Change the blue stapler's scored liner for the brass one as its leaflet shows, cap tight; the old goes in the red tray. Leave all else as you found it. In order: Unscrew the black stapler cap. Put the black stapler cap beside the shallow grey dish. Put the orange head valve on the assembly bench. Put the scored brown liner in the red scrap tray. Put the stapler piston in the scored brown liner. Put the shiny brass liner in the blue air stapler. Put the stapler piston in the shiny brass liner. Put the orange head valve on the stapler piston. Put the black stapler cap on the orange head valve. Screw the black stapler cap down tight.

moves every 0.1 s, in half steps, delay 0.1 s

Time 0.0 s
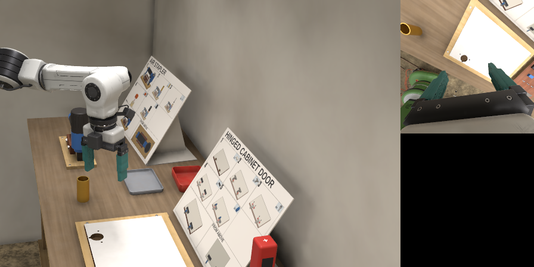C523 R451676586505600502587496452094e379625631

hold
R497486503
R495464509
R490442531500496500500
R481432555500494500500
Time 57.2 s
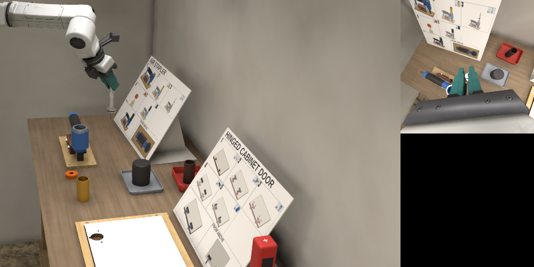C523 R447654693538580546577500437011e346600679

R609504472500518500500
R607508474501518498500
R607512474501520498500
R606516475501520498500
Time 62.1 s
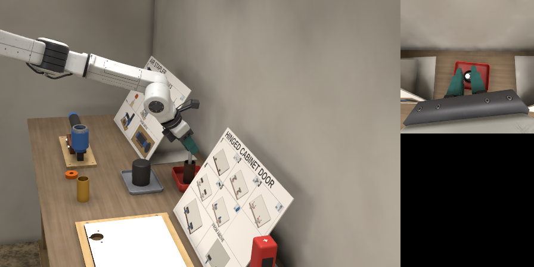C523 R508698678551581529550499414029e400622659

hold
R500488500
R500466500
R487446494500500500530
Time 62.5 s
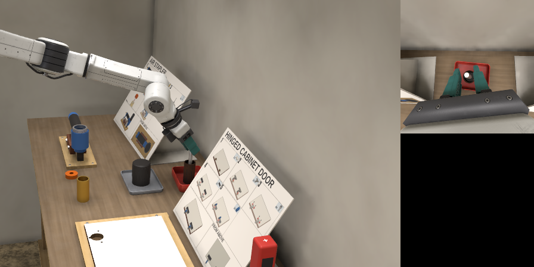C523 R508696678551581529550499414030e399621660

R465438483
R438444471499498502500e440468546
R415458458
R399474452499498504500
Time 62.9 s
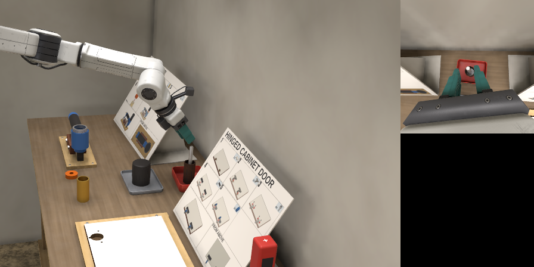C523 R501686675551581530551499414037e392617666

R393486450499496504500
R394494448498496506500
R393500447496496505500
R393504447
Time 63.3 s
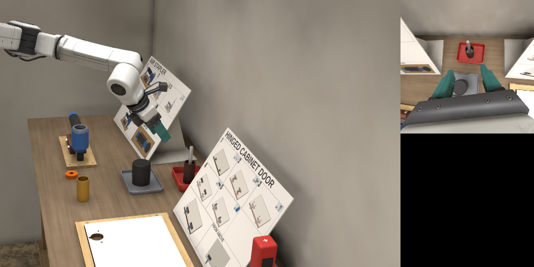C523 R480682665549582530553500415060e375615673

R393510447497496503500
R393516447498496506500
R394522448
R396528450499498504500
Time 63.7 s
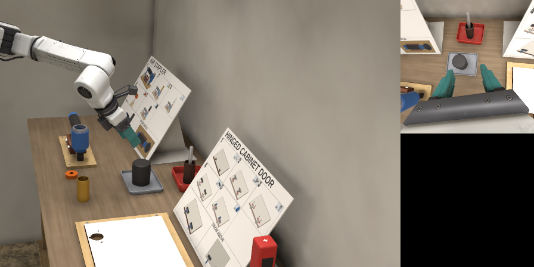C523 R455684653546583530555500416060e355618675

R398536449496496505500
R406550453
R416564459497496503500e440540478
R438566471e456538478
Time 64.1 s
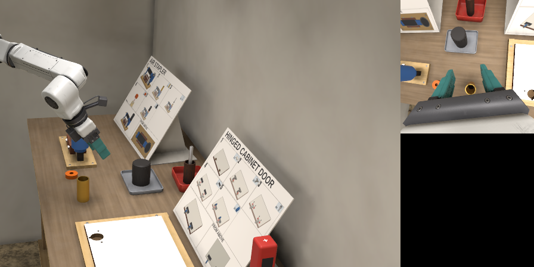C523 R437691645544585530556500417060e345621674

R466556481e476532482
R487538491
R495518496
hold
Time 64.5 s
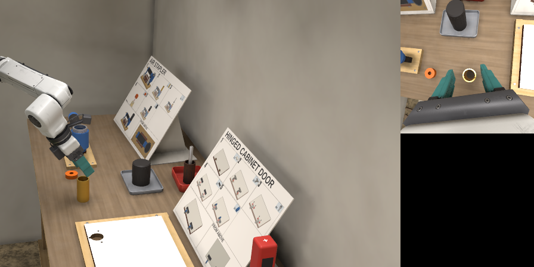C523 R428703640543585530557500418060e338628670

hold
R502514501
R504528501
R504538498
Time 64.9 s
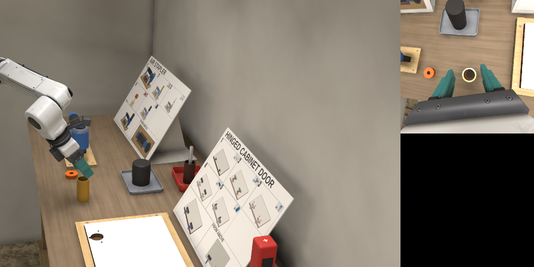C523 R428705640543585530558500418060e339629669

R503538497
R500532500
R500522500
R500510500
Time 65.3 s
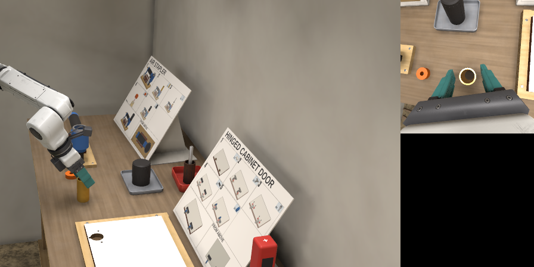C523 R429712640543585530557500418060e340632668

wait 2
R500500500500500500460
R500500500500500500460
R500500500500500500460
hold
